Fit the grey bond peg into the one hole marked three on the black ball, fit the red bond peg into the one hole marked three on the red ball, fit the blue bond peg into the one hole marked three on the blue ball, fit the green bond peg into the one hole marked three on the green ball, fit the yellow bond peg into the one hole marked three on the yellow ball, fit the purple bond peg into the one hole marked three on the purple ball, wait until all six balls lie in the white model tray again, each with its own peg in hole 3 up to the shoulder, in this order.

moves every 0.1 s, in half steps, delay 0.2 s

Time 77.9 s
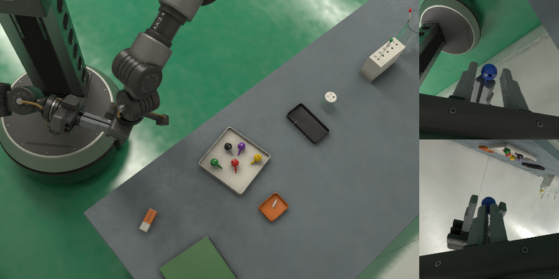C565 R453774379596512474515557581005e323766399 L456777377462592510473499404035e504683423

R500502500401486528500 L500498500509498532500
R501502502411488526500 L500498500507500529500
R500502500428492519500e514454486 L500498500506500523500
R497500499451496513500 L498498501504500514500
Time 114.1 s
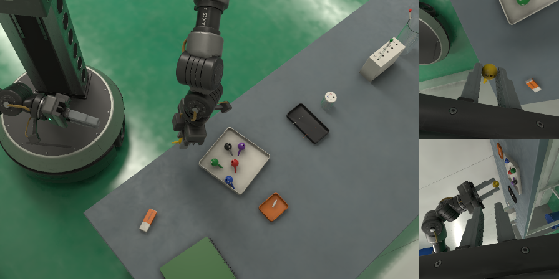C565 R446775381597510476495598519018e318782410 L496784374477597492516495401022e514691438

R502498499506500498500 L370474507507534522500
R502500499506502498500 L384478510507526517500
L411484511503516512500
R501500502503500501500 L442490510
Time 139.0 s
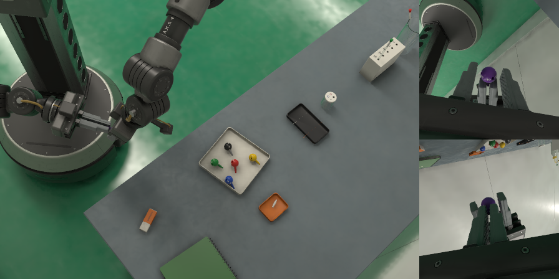C565 R453774378596511476524500597005e323759394 L456777377456589511459491409035e507687425

R499500503441492516500 L498498501504494507500
R499500503413490522500e514446481 L500498500509492511500
R501502504398488527500 L498500501513490516500
R501502502392488529500 L498500501515488519500
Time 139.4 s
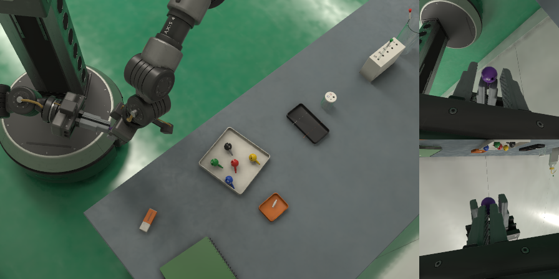C565 R453774378596511476521522595005e324755393 L456777377454588511462492408035e508688426

R501504502392488529500e511476495 L498498501513486520500
R499502503389488528500e504496499 L498498501512486518500
R498502501401488525500e500504500 L497498499510490515500
R498502501424490519500e500500500 L497498499508494509500
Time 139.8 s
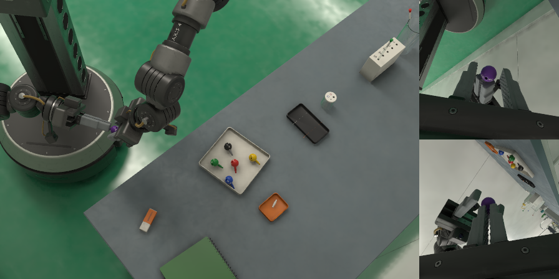C565 R454774379596511476504583556005e327745390 L456777377443581515470496405035e509692426

R499502498451494513500 L497498499506496506500
R498500501477498506500
hold
hold
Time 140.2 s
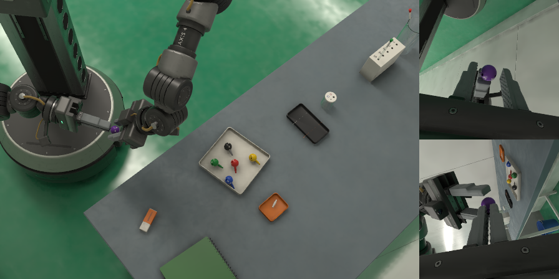C565 R453775379596511476489599501005e327744390 L456776377436575516476500403035e510695426

hold
L500500500500500500465
hold
R500500500
hold
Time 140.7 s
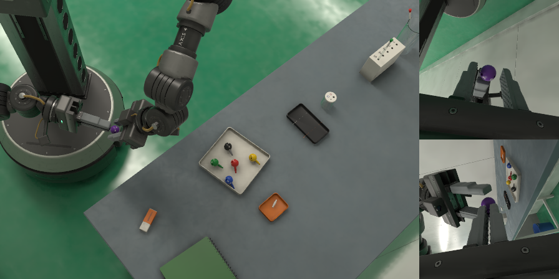C565 R453775379596511476489599500005e327745390 L456776377436575516476500403035e510695426

hold
hold
R498500501
R492498503
R486498504
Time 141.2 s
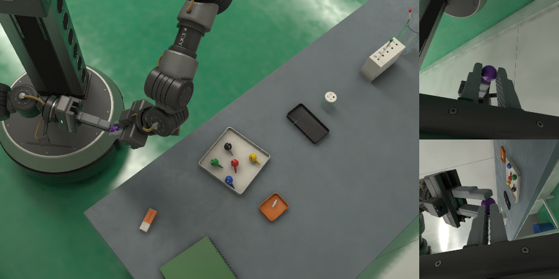C565 R453775379596511476489599500005e327745390 L456777377436575516476500403022e510695426

R477496506
R469496508
R469496508
R479498504 L498500501497502499500
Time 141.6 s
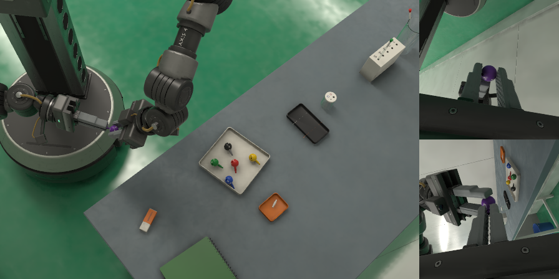C565 R451775380596511476489599500005e325744389 L456777377435575516476500403022e510695426

R489498502 L498500501485516503500
L500500500471534507500
L500500500451558513500
L500500500436574516500e496492498
